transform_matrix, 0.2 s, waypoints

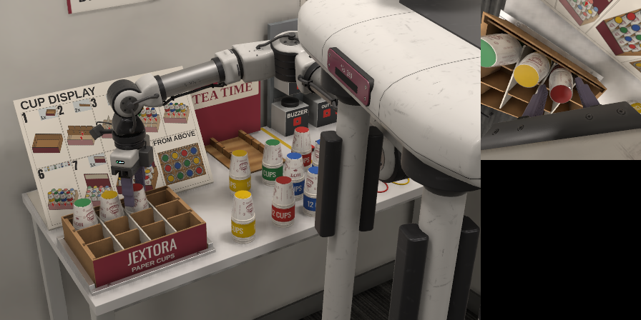R 576 446 99, 0 0 -100, 88 -47 0, 54. Base. Camera -751 534 869, 86 -21 -47, -25 -97 -1
matrix: 0.471 0.882 -0.001 0.576 0.882 -0.471 -0.001 0.446 -0.002 -0.001 -1.000 0.099; gripper: 0.054
base: 0.000 0.000 0.000

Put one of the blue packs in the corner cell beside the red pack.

matrix: 0.479 0.878 0.005 0.576 0.878 -0.479 0.006 0.446 0.008 0.002 -1.000 0.129
